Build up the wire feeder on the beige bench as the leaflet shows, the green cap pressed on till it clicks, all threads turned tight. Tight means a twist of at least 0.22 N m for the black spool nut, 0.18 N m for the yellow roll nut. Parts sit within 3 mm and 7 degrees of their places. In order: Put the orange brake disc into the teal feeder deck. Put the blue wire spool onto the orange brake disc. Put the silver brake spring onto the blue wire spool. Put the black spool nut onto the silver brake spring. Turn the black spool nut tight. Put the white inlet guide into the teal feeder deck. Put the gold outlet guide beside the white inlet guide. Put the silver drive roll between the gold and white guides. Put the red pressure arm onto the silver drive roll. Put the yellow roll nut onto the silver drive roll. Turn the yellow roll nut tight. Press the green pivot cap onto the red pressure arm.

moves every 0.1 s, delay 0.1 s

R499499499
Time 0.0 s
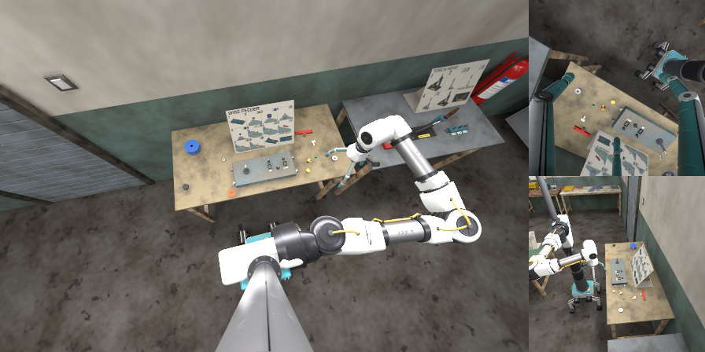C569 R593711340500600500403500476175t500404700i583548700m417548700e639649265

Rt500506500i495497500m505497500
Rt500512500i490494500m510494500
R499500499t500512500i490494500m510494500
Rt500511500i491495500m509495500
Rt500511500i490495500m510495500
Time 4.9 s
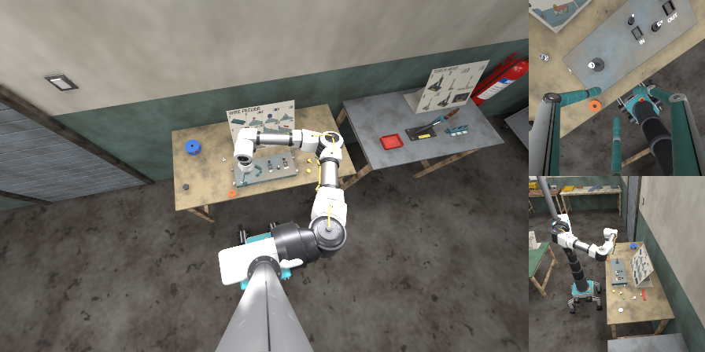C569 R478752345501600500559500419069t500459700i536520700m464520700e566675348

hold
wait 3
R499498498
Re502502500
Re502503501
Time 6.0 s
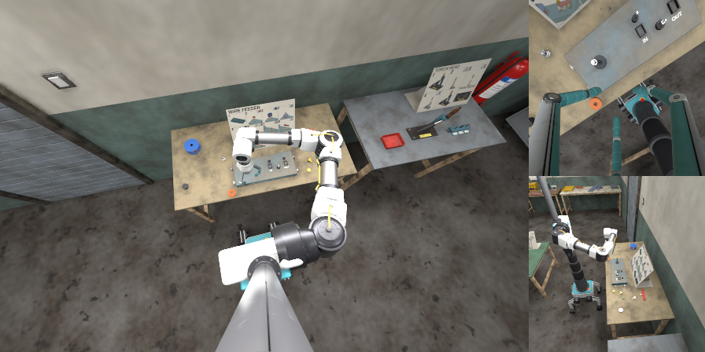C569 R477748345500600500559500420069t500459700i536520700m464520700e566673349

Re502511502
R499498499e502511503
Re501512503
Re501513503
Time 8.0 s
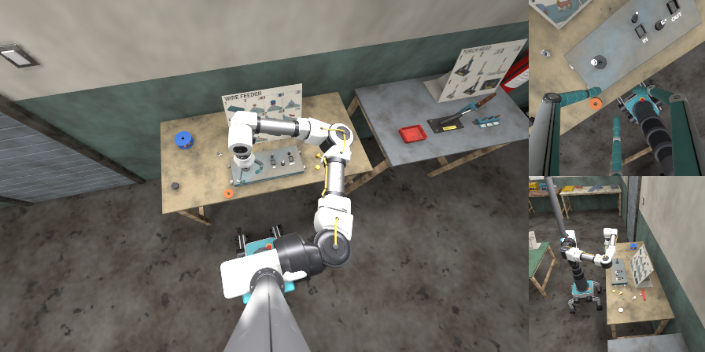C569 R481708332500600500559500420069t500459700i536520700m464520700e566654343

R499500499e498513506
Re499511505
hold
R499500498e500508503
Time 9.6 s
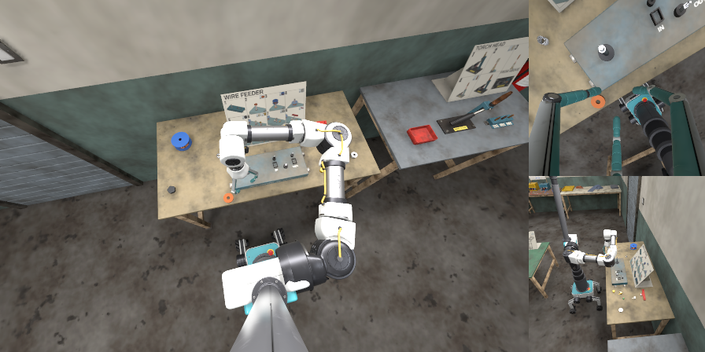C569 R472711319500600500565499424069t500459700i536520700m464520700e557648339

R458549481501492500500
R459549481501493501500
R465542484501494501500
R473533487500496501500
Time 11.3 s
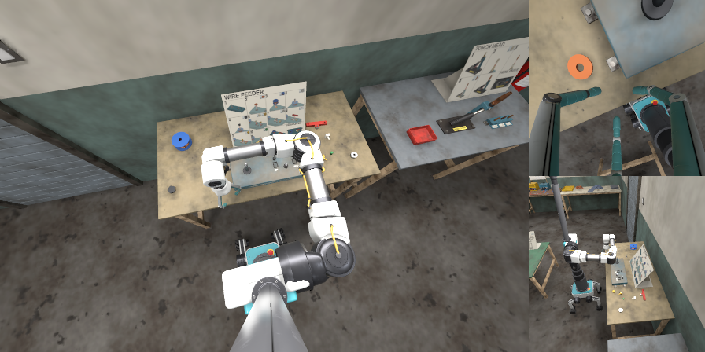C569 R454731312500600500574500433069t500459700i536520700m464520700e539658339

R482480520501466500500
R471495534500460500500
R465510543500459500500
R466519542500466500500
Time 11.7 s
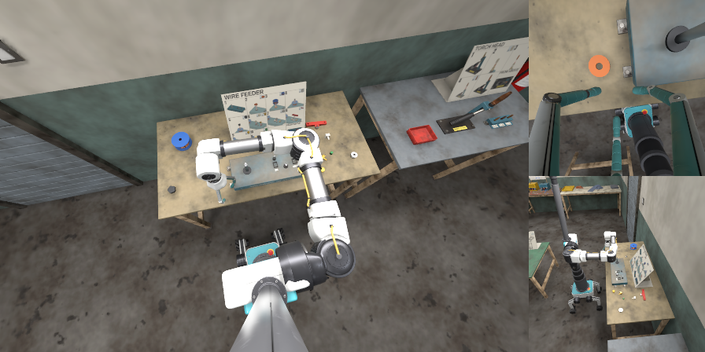C569 R448726320500600500594500466069t500459700i536520700m464520700e533656338

R472518535501476500500
R482511521501487500500
R491505509501494501500
R497501502
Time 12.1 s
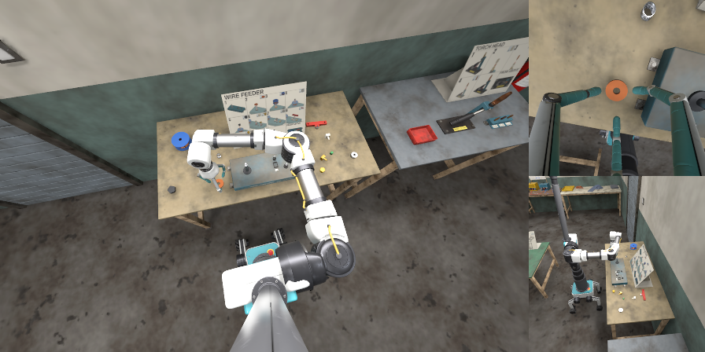C569 R440732330501600499600499492069t500459700i536520700m464520700e528658337

hold
hold
hold
R500501499
R500504499
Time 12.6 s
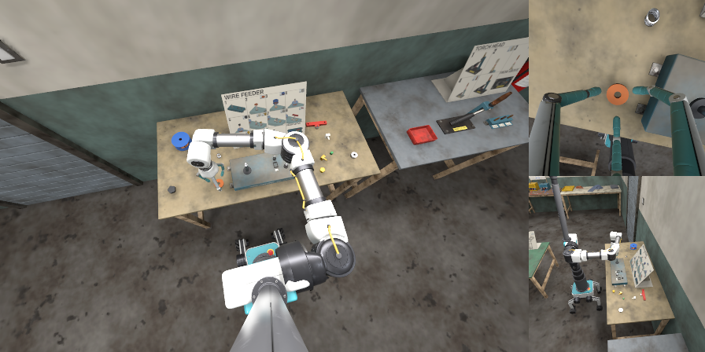C569 R439732331500600500600500494069t500459700i536520700m464520700e528658337

R500506499
R500507499
R499507499
R499507499
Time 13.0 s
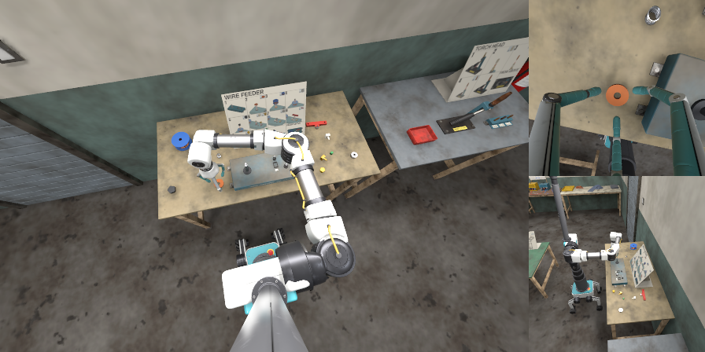C569 R440734331500600500600500494069t500459700i536520700m464520700e529659337

R499506499
R500505499
R500504499
R500504499
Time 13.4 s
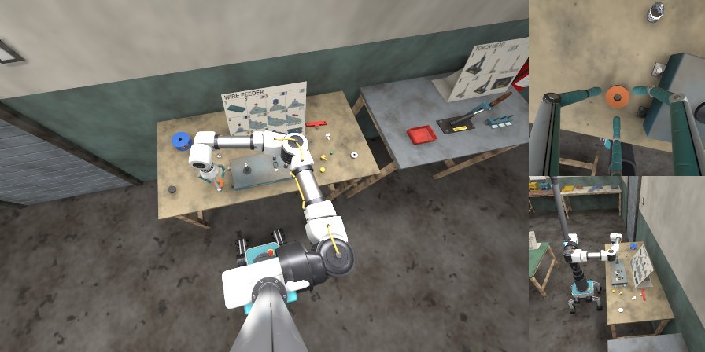C569 R439736331500600500600500494069t500459700i536520700m464520700e529661337

R499504499
R499505499
R499505498
R500506498
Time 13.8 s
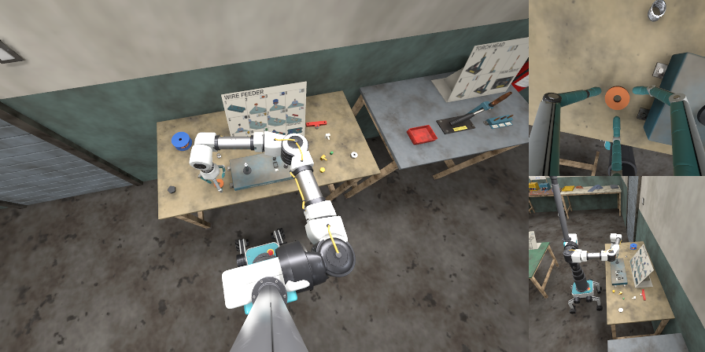C569 R439738331500600500600500494069t500459700i536520700m464520700e528662337

R500506499
R500506499
R499505499
R499505499
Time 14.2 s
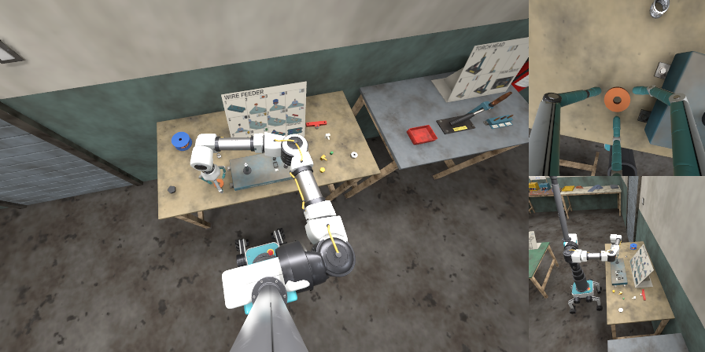C569 R440740331500600500600500494069t500459700i536520700m464520700e528663336

R499499499
hold
Ri499501500m500501500
hold
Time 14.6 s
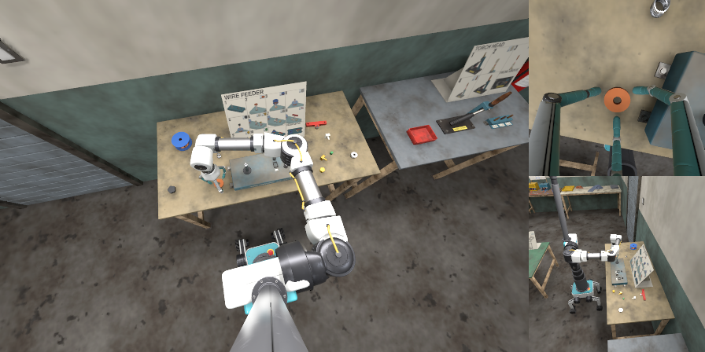C569 R439740331500600500600500494070t500459700i536520700m464520700e528663336

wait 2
Rt500505500i496497500m504497500
hold
Rt500505500i496497500m504497500
Rt500505500i496497500m504497500
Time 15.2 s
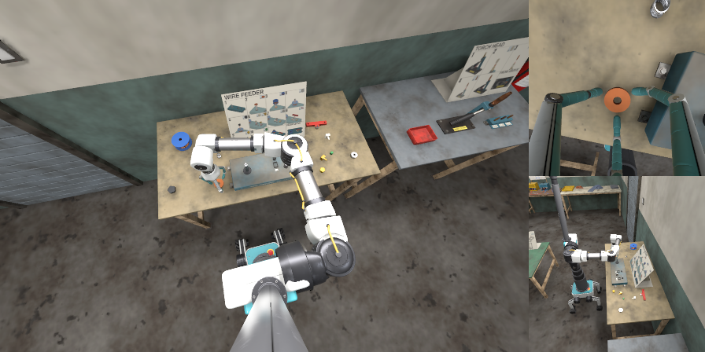C569 R439740331500600500600500494061t500464700i532519699m468519699e528663336

Rt500506500i496497500m504498500
Rt500506500i496497500m504498500
Rt500506500i495498500m505498500
Rt500506500i495498500m504497500
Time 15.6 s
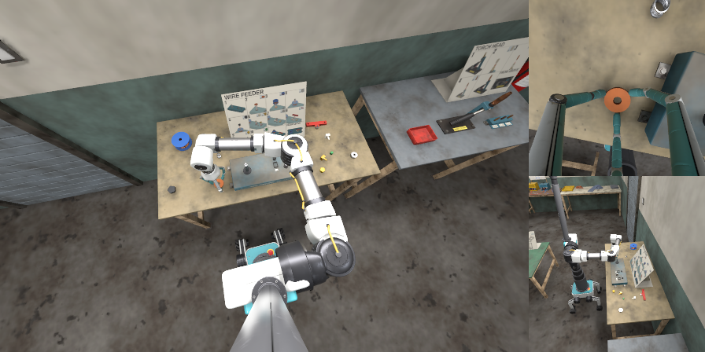C569 R439740331500600500600500494049t500471700i528516700m472516700e528663337

Rt500501500i495498500m504497500
Rt500504498i495497498m506496498
Rt500509497i489493497m512493497
Rt500514496i484491495m517491495
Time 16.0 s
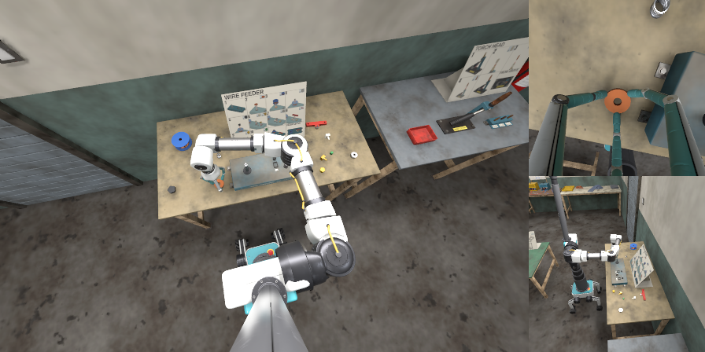C569 R439740331500600500600500494045t500473699i526515699m474515700e528663337

hold
Rt500512497
Rm517490495
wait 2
R500496499
R500493499
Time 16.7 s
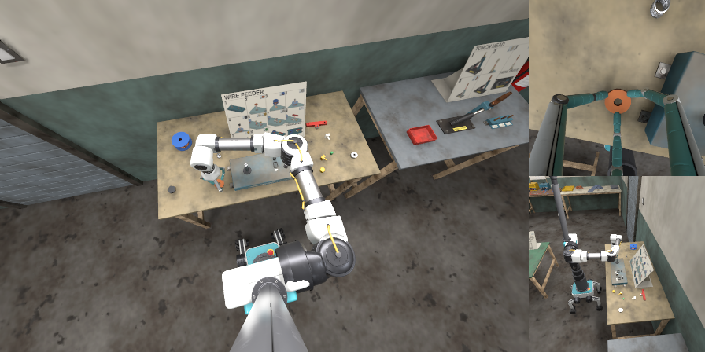C569 R439740331500600500600500494043t500474699i525514699m474515699e528662336

R499486499
R499479498
R499465498
R501453499500499499500
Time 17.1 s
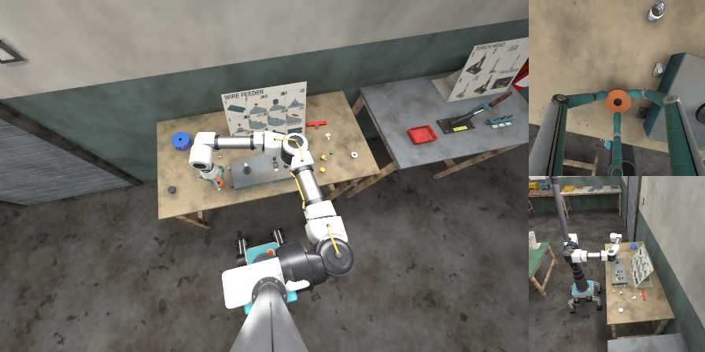C569 R439734331500600500600500494043t500474699i525514699m474515699e529659337

R506444502500495500500
R515443505500490499500
R531448511500481500500
R546456517500473500500
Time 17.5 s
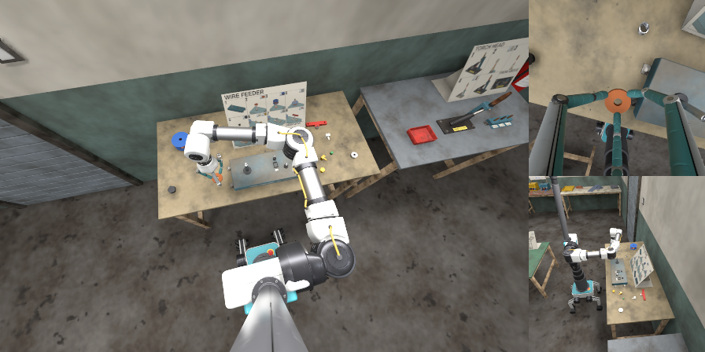C569 R444716333500600500600500504043t500474699i525514699m474515699e533650338

R558464521500468500500
R564469523500466499500t500511498i484493496
R566472524500465499500
R563476523500466499500
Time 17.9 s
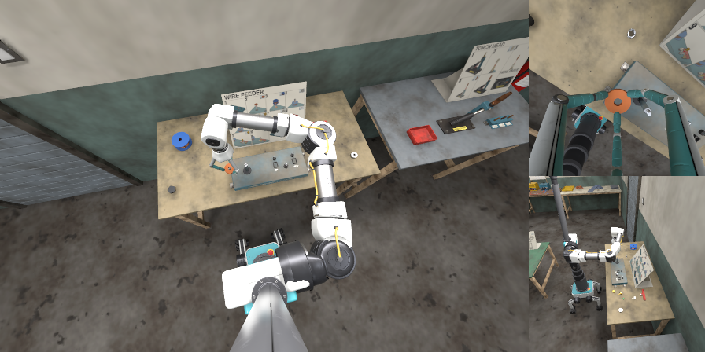C569 R465704341499600500591501542043t500475699i525515699m474515699e553645339

R547490517500472499500
R528504510500481499500
R511511504500489499500
hold
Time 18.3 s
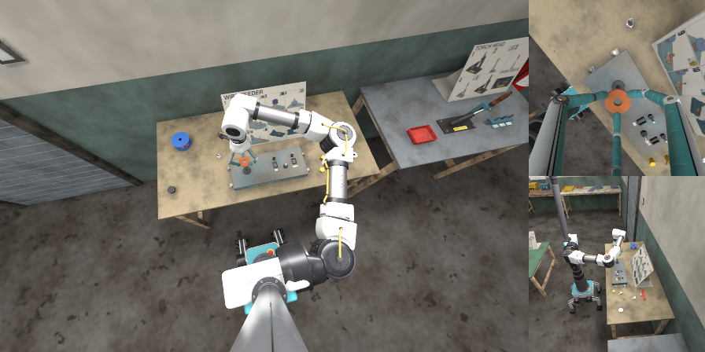C569 R477704345499600500577500564043t500475699i525515699m474515699e564646338

R500502499
R500499498500500499500
hold
hold
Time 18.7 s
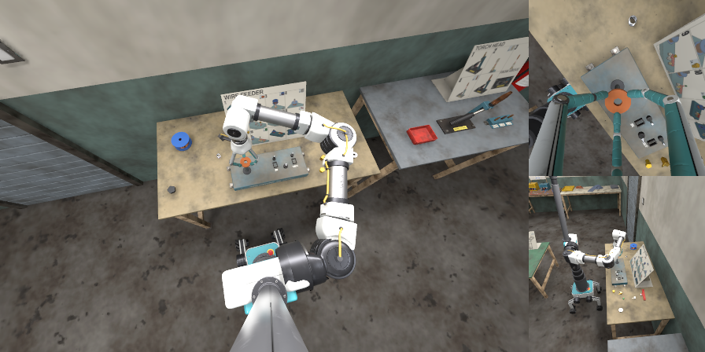C569 R477704346500600500576500565043t500475699i525515699m474515699e564646338

R499500499499500502500
R500502500497500504500
R501505501495500506500
R502506501494500507500
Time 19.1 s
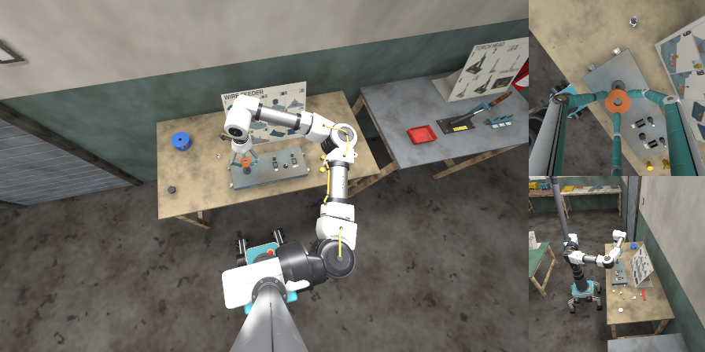C569 R477705346497600497576504565043t500475699i525515699m474515699e567648337

R501506501494500507500
R501506500495500506500
R500506500497500504500
R500507499
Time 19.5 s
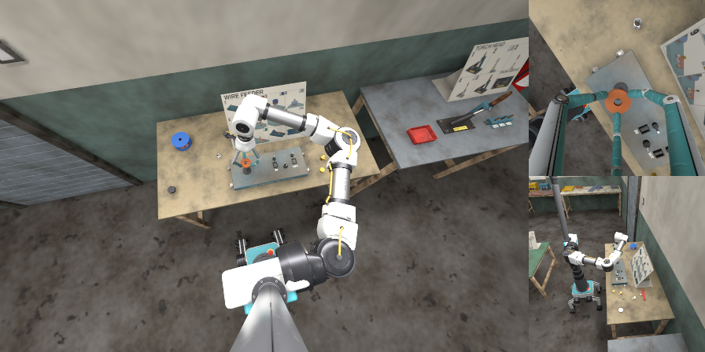C569 R477708346489599491575514565043t500475699i525515699m474515699e571652337

R500507499499500501500
R500506499
R499506499
R499505499
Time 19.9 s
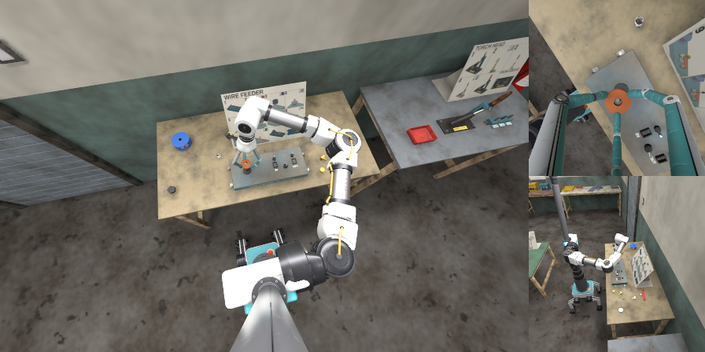C569 R477710346488599490575515565043t500475699i525515699m474515699e571654336

R499505499
R499503498
R498502498
R497500497
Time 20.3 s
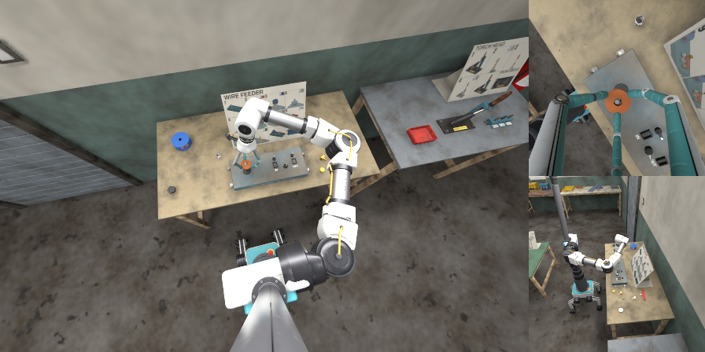C569 R477712346488599490575515565043t500475699i525515699m474516699e571655336

R497500496
R497500496502500498500
R497501496505500495500
R496502495508500491500
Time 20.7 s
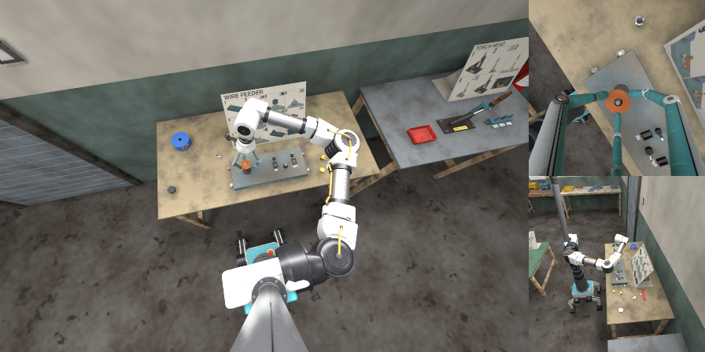C569 R476712345490599492575512565043t500475699i525515699m474516699e570654337

R496503495509500489500
R497501496508500490500t500509498i483492495
hold
hold
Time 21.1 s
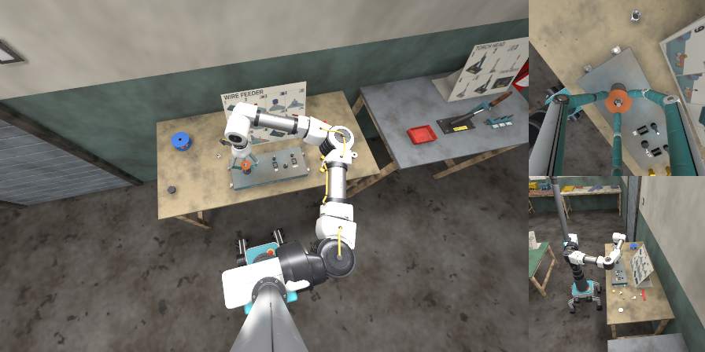C569 R477713345501600501576499565043t500475699i525515699m474516699e564650338

hold
R500506498
R500512498
R500521498
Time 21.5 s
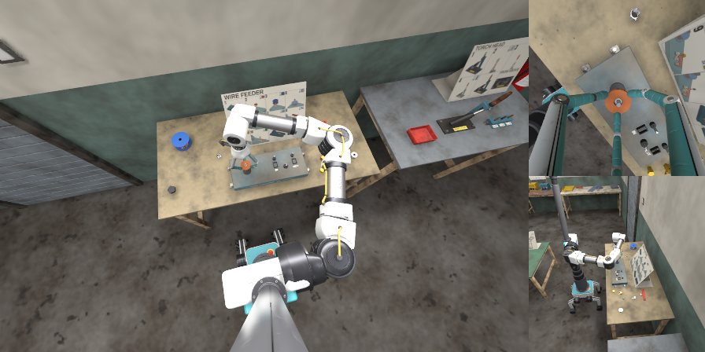C569 R477715345502600502576498565044t500475699i525515699m474516699e564651338

R500527498
R500530498
R500529498
R500523498
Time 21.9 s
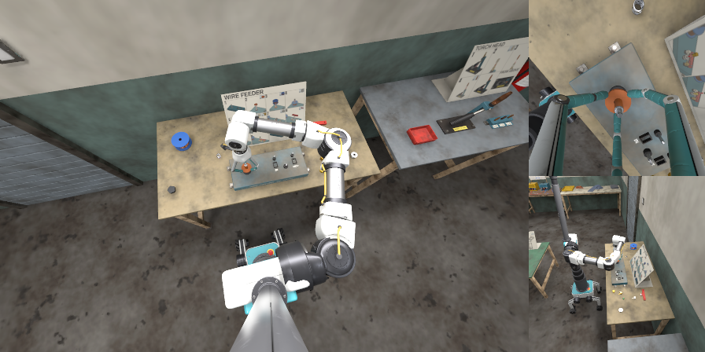C569 R477724345502600502576498565043t500475699i525515699m474516699e564656338

R500516498
R500509498
R500506498
hold
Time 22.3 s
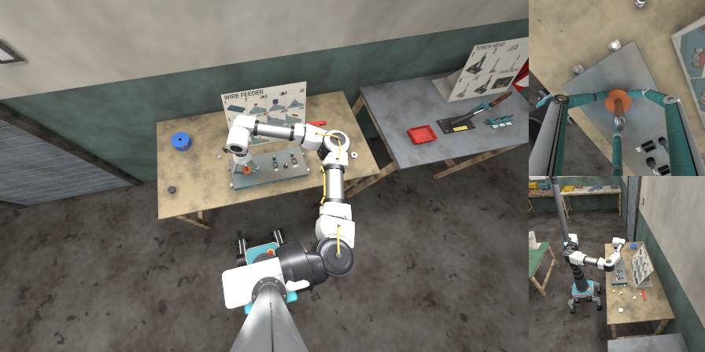C569 R477729345501600502576498565043t500475699i525515699m474516699e564658338

hold
hold
Rt500507498i487495497m513492496
R500499499t500502499i495498499m504497499
R500498499t500499500i501500500m499500500
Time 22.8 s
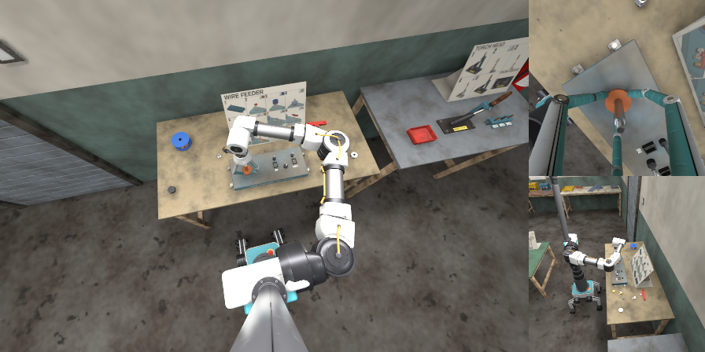C569 R477729345501600502576498565044t500474699i525515699m474516699e564658338

Rt500499500i501501500m499501500
R500497499t500498500i501501500m498501500
Rt500498500i501501500m498501500
R499497499t500493500i504503500m495502500
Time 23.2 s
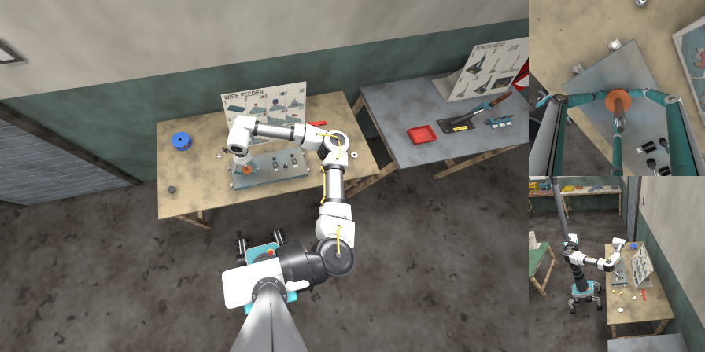C569 R477729345502600501576498565049t500472699i528516699m472517699e564658338

R499496498t500488500i509505500m491505500
R499489498t500484500i513507500m487507500
R499480499t500483500i515508500m485508500
R499465499t500483500i515509500m485508500
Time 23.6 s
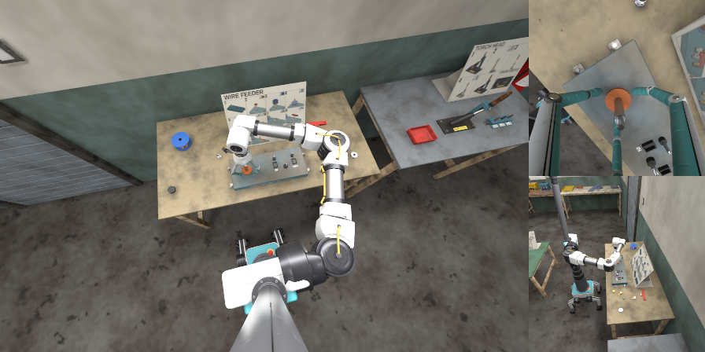C569 R477727345502600501576498565077t500456699i539522700m461523700e564657338

R499453499t500484500i514508500m486508500
R499445499i508504500m492504500
R500444498500498500500i503502500m497501500e499470499
R500450498499488500500
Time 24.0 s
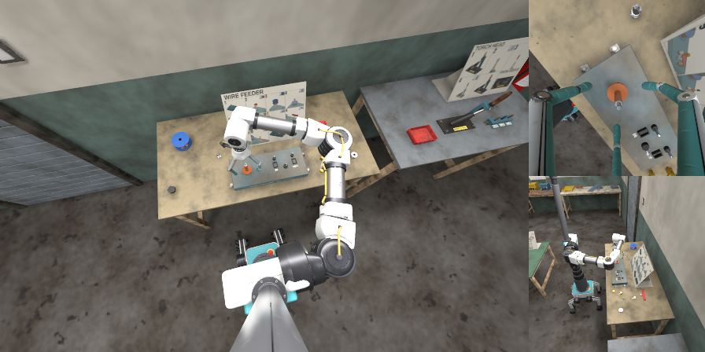C569 R477712345501600502576498565112t500438699i554531700m446531700e563649338

R500460499499478501500
R499475499499480501500
R499488499499488501500
hold
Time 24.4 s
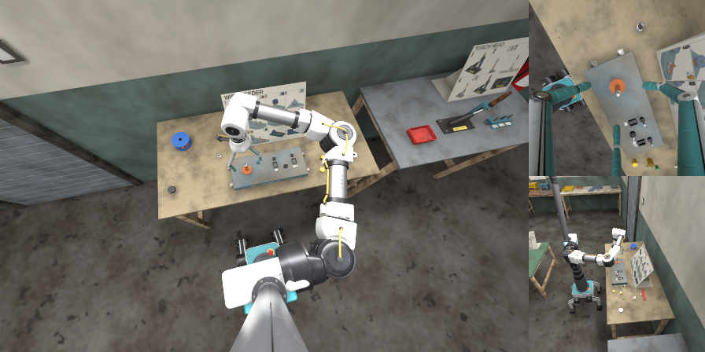C569 R477700346500600501561499579112t500438699i554531700m446531700e564644338

hold
hold
hold
B503506499
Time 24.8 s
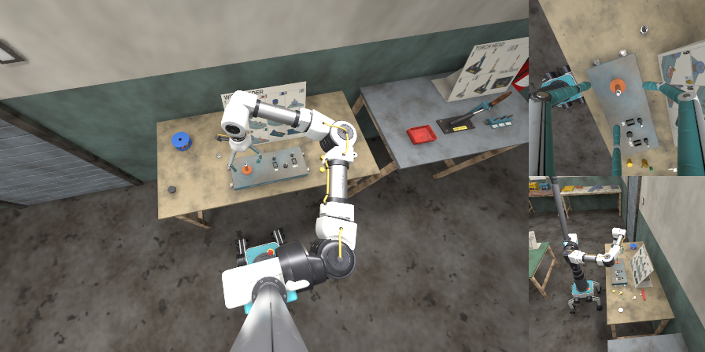C569 R477699345500600500560500580112t500438699i554531700m446531700e564644338

B507517498
B512529497
B517540497
B521549496
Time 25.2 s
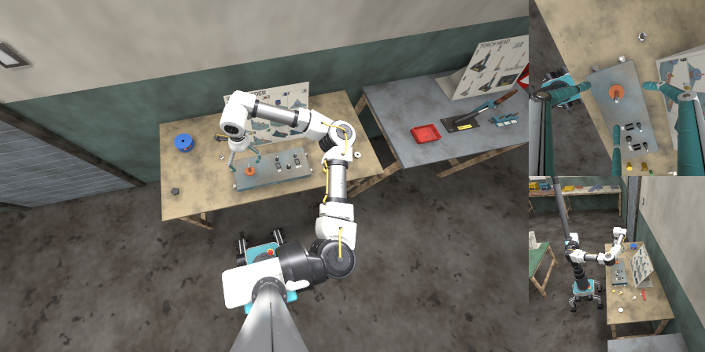C569 R473699345499600500560500580112t500438699i554531700m446531700e558644337

B524554495
B525557495
B526558495
B525557495
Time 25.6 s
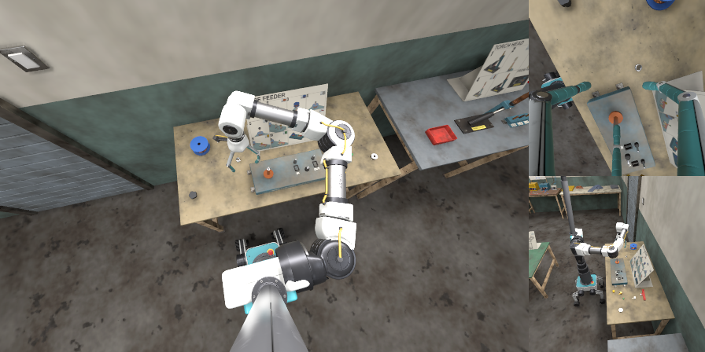C569 R475699345500600500560500580112t500438699i554531700m446531700e561644338

B523553495
B520546496
B517538496
B513528497
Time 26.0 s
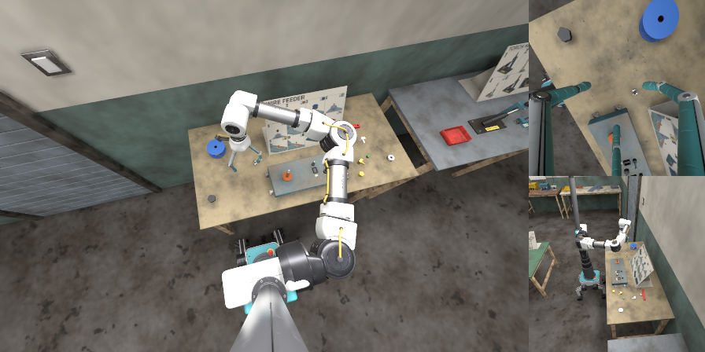C569 R478699346500600500560500580112t500438699i554531700m446531700e566644338

B507516499
hold
hold
hold
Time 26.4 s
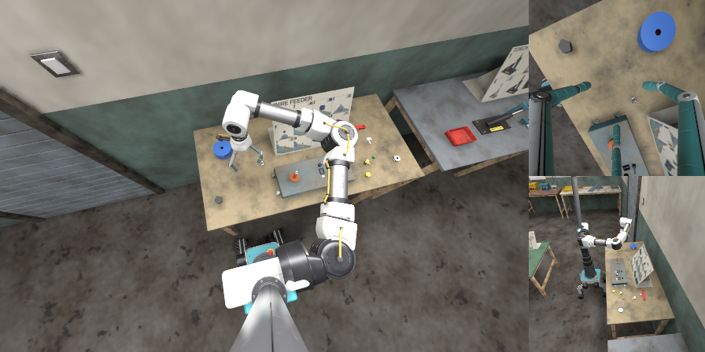C569 R479699346500600500560500580112t500438699i554531700m446531700e567644338

hold
hold
hold
hold
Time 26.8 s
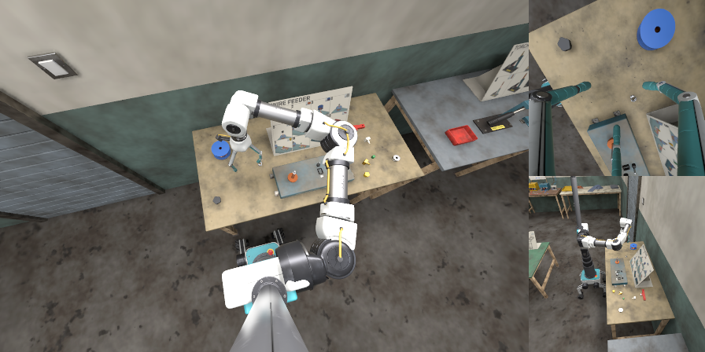C569 R477699346499600500560500580112t500438699i554531700m446531700e564644338

hold
hold
hold
R490506507
R479513517
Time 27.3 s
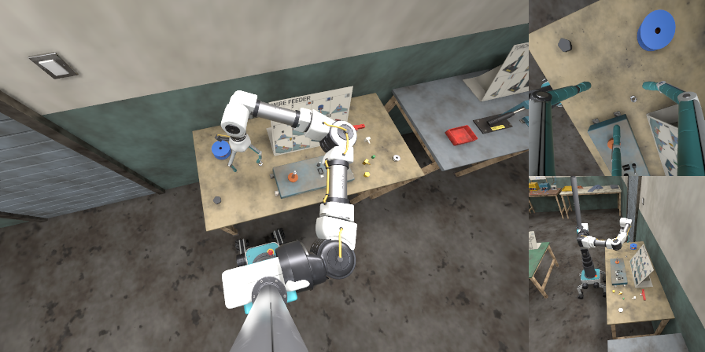C569 R476699346500600500560500580112t500438699i554531700m446531700e563644338

R465524530
R455530539
R449534544
R447535545
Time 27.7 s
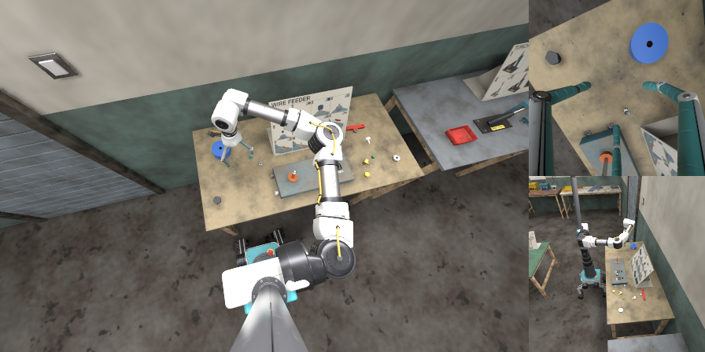C569 R463709358500600499560501580112t500438699i554531700m446531700e549648339

R447536546
R448536545
R454531539
R464524531
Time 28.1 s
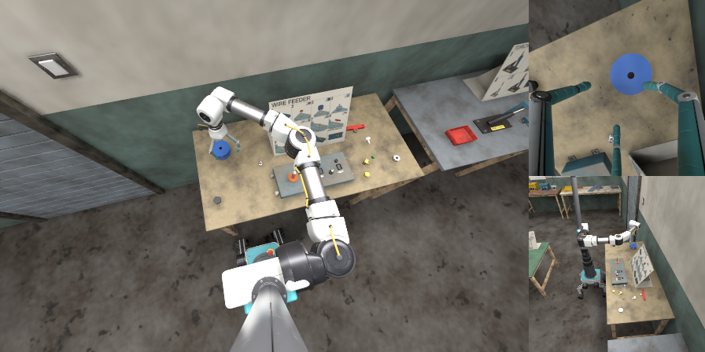C569 R446721373500600499560501580112t500438699i554531700m446531700e527652336

R478514519
hold
R497501502
R499499499501500500500
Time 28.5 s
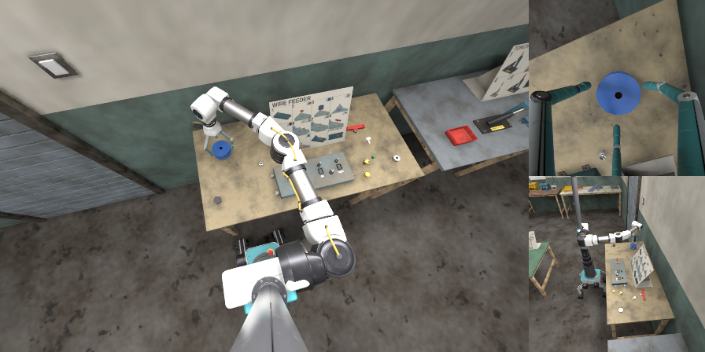C569 R441725379500600500560500580112t500438699i554531700m446531700e519654334

hold
hold
hold
R499505500
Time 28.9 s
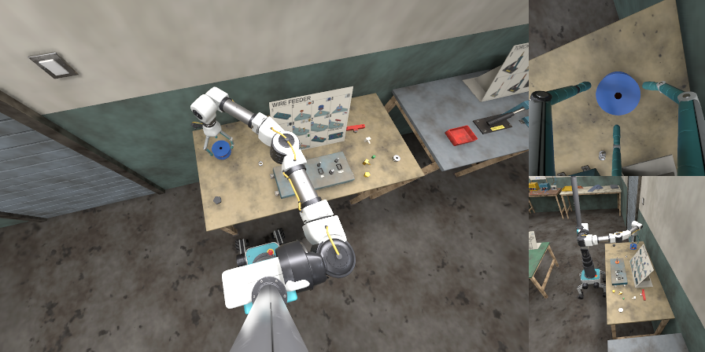C569 R441725379500600500560500580112t500438699i554531700m446531700e519654334

R498512502
R498520501
R499524500
R500524499
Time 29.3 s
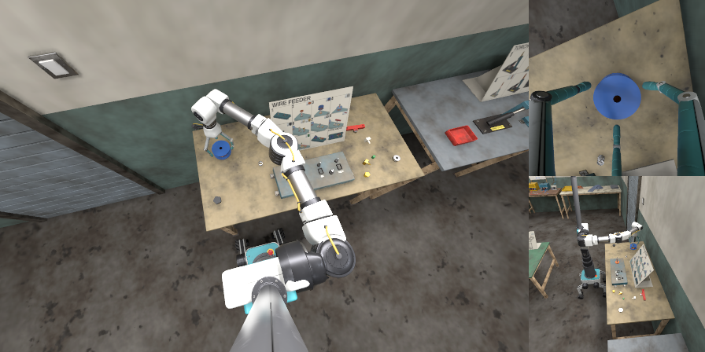C569 R440731379500600500560500580112t500438699i554531700m446531700e517657334

R500523499
R500518499
R500514499
R500507499
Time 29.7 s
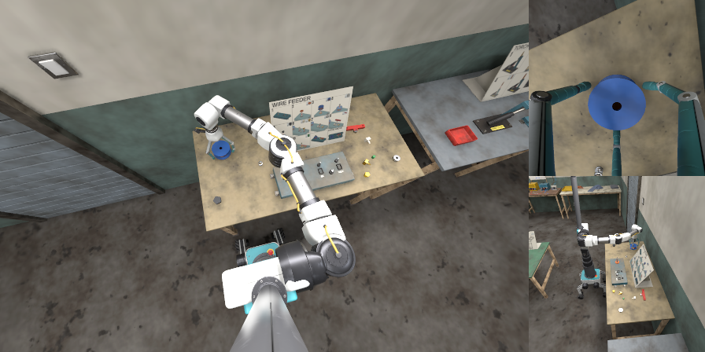C569 R440738379500600500560500580112t500438699i554531700m446531700e517660333

hold
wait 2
Rt500503500i498499500m502499500
Rt500506500i496498500m504498500
Rm504498500
